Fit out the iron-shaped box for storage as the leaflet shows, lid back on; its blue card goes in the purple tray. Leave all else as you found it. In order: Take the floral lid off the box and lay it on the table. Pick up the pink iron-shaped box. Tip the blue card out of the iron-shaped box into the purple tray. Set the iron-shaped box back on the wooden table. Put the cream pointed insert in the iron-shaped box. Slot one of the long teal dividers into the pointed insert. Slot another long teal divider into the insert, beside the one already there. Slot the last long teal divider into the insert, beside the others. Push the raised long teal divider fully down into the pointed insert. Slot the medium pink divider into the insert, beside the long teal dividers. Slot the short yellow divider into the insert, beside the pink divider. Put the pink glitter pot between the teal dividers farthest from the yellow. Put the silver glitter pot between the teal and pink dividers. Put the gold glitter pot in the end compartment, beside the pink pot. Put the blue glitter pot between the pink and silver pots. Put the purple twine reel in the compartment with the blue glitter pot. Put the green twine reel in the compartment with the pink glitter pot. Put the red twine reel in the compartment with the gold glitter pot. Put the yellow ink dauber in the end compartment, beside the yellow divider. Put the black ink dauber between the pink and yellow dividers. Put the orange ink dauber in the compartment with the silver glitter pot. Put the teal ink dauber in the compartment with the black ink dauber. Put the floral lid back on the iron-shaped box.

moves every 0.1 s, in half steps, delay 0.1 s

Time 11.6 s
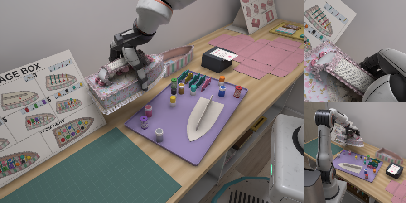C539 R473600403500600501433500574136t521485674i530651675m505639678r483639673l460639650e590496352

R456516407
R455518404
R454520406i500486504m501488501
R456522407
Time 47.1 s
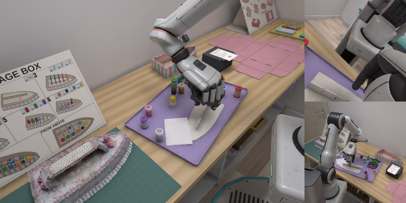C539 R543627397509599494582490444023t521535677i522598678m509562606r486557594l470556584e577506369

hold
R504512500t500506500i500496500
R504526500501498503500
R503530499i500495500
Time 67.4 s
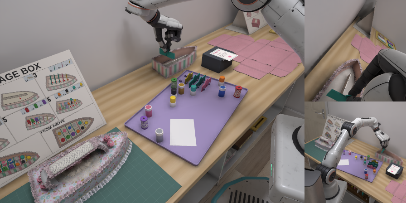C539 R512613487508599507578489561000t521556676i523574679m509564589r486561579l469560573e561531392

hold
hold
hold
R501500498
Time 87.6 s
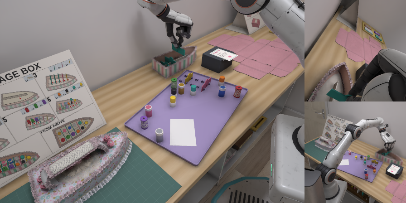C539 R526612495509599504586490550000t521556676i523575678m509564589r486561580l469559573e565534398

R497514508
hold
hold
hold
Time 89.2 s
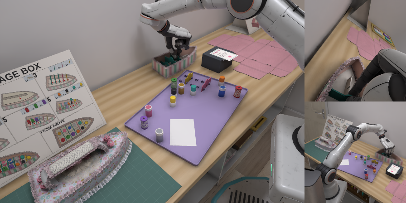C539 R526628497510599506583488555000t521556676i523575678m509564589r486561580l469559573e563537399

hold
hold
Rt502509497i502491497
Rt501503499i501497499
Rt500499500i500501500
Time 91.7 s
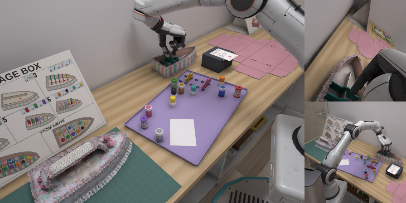C539 R518622491508599506582490556002t521549676i522584679m509562605r486557594l470555585e561535396

hold
R501510498
R501520498500498500500
R501524498
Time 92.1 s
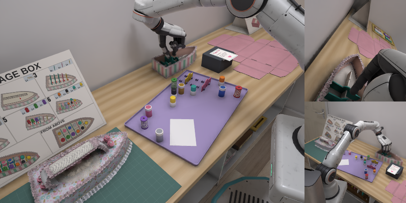C539 R518624491508599507582490556002t521549676i522584679m509562605r486557594l470555585e561535396

R501520498499498502500
R501512498
hold
hold
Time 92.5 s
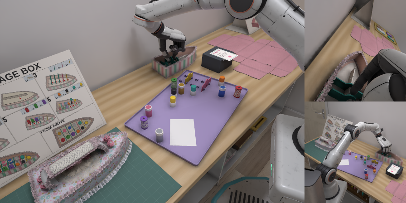C539 R518628491507600506582491557002t521549676i522584679m509562605r486557594l470555585e561536396

Rt500502501i500496500
Rt500504501i501494500
Rt500504500i501493500
Rt500506500i501493500
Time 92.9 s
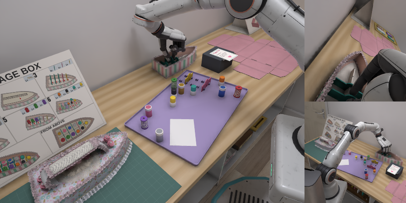C539 R518627491507600506582491557000t521551677i523580679m509562605r486557594l470555585e561536396

Rt500506500
Rt500505500
Rt500503498i501494498
Rt501507497i502489497m500500497r500500497l500501497
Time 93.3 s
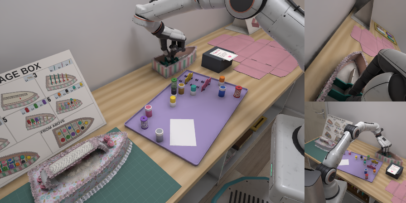C539 R518627491507600506582491557000t521555678i523576679m509562605r486557594l470555585e561536396

Rt501512496i502485495m500500495r500500496l501500496
Rt501513495r500500496l501501496
Rt501515495i502486495m500500495r500500496l501501496
Rm500500496r500500496l501501496
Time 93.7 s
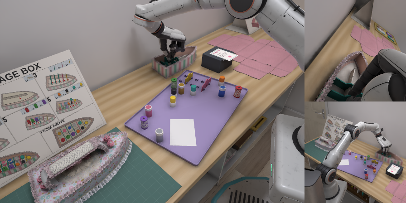C539 R518627491507600506582491557000t521555677i523574679m509562600r486557590l470556581e561536396

R503496499t501514496m500500496r500500496
R504494500m500500496r500501496l500501497
R506494502500504500500m500500496r500501496l500501497
R509496501502508501500m500500496r500501496l500501497
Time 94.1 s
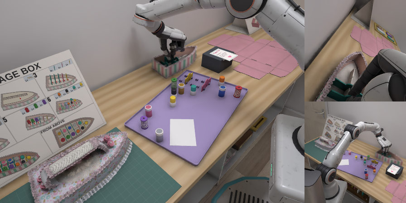C539 R518627492507600506582491557000t521555677i523574679m509562595r486558585l470557576e561536396

R507500500502508501500m501500496r499501496l500501497
hold
R502502501m500501497r499502498l500501498
R501506498
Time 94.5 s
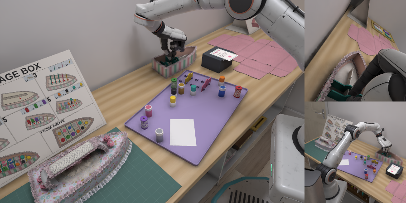C539 R519627492507600507584491553000t521555677i523574679m510562590r486558581l469559573e561537397

R501508498
R501506498t502514495m500501500r500502499
hold
hold
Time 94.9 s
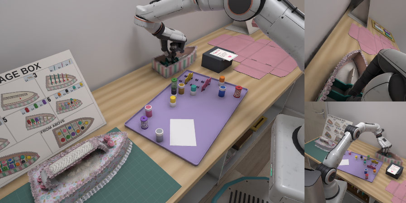C539 R519629492507600506584491553000t521555677i523574679m509564589r486561580l469559572e561537397

R501500498
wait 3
Rt501509497i501491497
Rt500502499i500498499
Rt500499500i500501500
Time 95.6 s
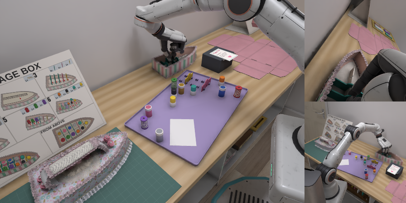C539 R519629492507600507584491553000t521555677i523574679m509564589r486561579l469559572e561538397

Rt500499500i500501500
Rt500498500i500502500
Rt500498500i499502500
Rt500493500i498512501m500500503r500499502l500499502
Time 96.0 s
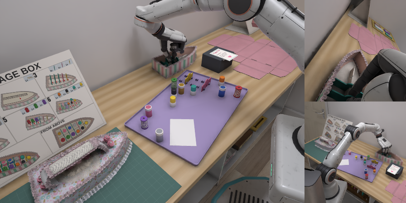C539 R519629492507600507584491553000t521553677i523576679m509564589r486561579l469559572e561538397

Rt500495500i499509500m500501506r500495505l501497507
Rt500498500i499505499m500499507r500497508l500498505
Rt500502500i500500499m500498511r500499505l501497505
R501492498m500497507r500500503l501499506
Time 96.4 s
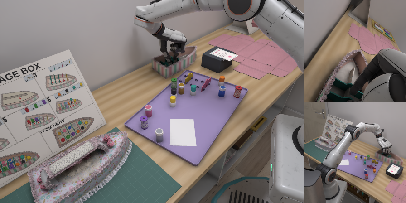C539 R519629492507600507584491553005t521547677i522584678m509564595r486557585l469556577e561538397

R504472498m500498505r500500503
R506454494500504500500m500500503l500501504
R516448479500516500500m499500503r500500503l500500502
R526454464498526499500r500500503
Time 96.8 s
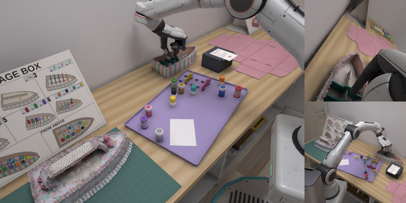C539 R519624492507600507585491552001t521550677i522584678m509561603r486557589l470555583e562536396

R531470456499534497500r500500503l501500501
R534488451499538497500r500500503
R535504449498538499500
R537506450498538499500
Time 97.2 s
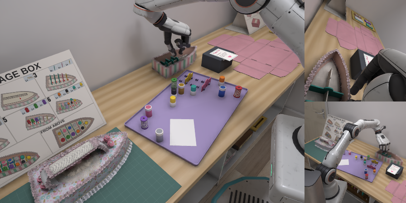C539 R526617483509599505595490531001t521550677i522584678m508561605r486557593l470555584e563532395

R538506448497540498500
R538508448497540498500
R537508450497540501500
R537508450497538501500
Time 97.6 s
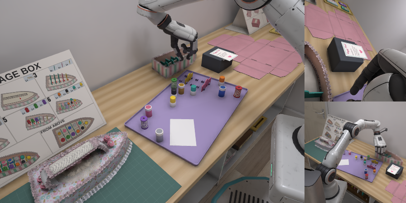C539 R533619472510600502599490502001t521550677i522584678m508561605r486557594l470556584e565530394

R538506448497538498500
R538508448497540498500
R537506450497540501500
R538506448497540501500
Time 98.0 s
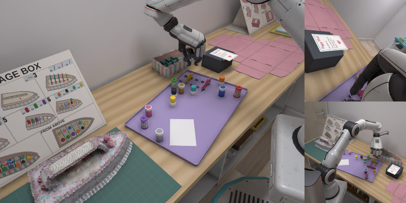C539 R541620461510600499596491474001t521550677i522584678m508561605r486557594l470556584e569526394

R538506448496538500500
R537508450496538500500
R535508454497536501500
R532512459498532499500
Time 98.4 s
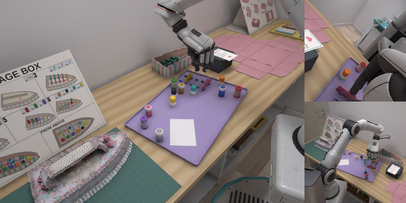C539 R548622451508600496585491448001t521550677i522584678m508561605r486557594l470556584e574521393

R522516469498524499500
R514516478497516501500
R509508489
hold
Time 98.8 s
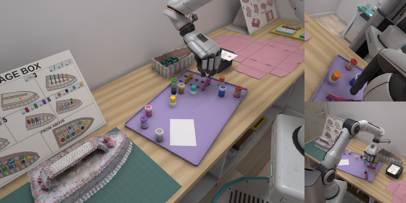C539 R553625444508600494573490433001t521550677i522584678m508561605r486557594l470556584e578518393

hold
R501510498
R501520498498500499500
R499522497
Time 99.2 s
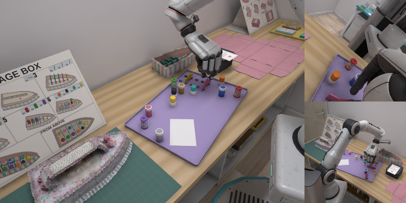C539 R554627444507600493573490432001t521550677i522584678m508561605r486557594l470556584e578519394

R498518499
R501512498
hold
hold
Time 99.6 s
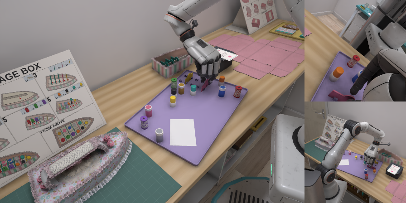C539 R553631443508599493573489432001t521550677i522584678m508561605r486557594l470556584e576521395

hold
Rt500503500i500498500
Rt500505500i500495500
Rt500505500
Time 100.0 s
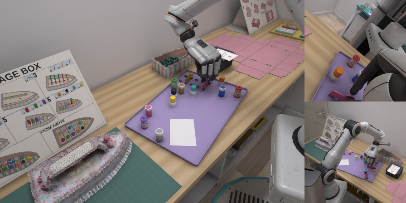C539 R554631443508599493573489432000t521551677i522583678m508561605r486557594l470556584e576521395

Rt500505500i500495500
Rt500505500i500495500
Rt500505500i500495500
Rt501503499i501497499
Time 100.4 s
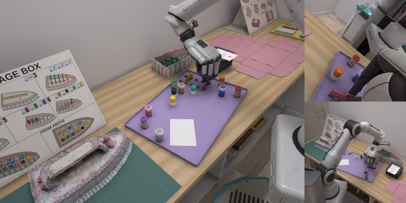C539 R554631443508599493573489432000t521556677i523578679m508561605r486557594l470556584e576521395

Rt501507497i501492497m501500497r500500497l500500497
Rt501511495i502488495m501500495r500500496l501500496
R501498498t501512495r500500496l501501496
Rt501513496i502488496m500500495r500500496l501501496
